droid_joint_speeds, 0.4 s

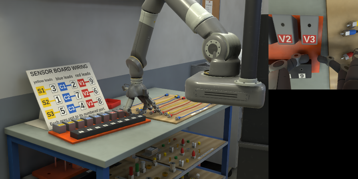R joints 21 44 -2 116 -8 24 88, 493 -192 18, -1 -4 -100, -41 -91 4, 24, tips 0 -25 158, 30 125 157, 0 22 160, -30 125 157. Torso joints 870. Base. Camera -159 1385 506, 38 -90 -20, -92 -39 1

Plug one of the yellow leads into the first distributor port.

[0.00, 0.00, 0.00, 0.01, 0.00, 0.00, 0.00, 0.84, 0.000, 0.000, 0.000, 0.000, 0.000, 0.000, 0.000, 0.000, 0.000, 0.000, 0.000, 0.000, 0.000, 0.000, 0.000, 0.000]
